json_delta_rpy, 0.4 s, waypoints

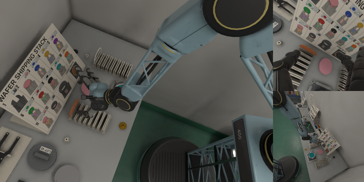R 761 -195 167, 68 -18 -71, 15 -91 38, 112, tips 0 -69 176, 30 121 160, 0 66 178, -30 120 161. Camera 640 159 1008, -13 -45 -88, -98 -9 19

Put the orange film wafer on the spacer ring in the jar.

{"arm": {"position": {"x": 28.2, "y": 15.5, "z": -39.5}, "rotation": {"roll": 21.7, "pitch": -1.7, "yaw": -22.3}, "grip": 0.73, "thumb": {"thumb_x": 0.0, "thumb_y": -0.1, "thumb_z": -1.3}, "index": {"index_x": 0.0, "index_y": 3.2, "index_z": -3.1}, "middle": {"middle_x": 0.0, "middle_y": 0.3, "middle_z": 0.0}, "ring": {"ring_x": 0.0, "ring_y": 2.4, "ring_z": -2.5}}}
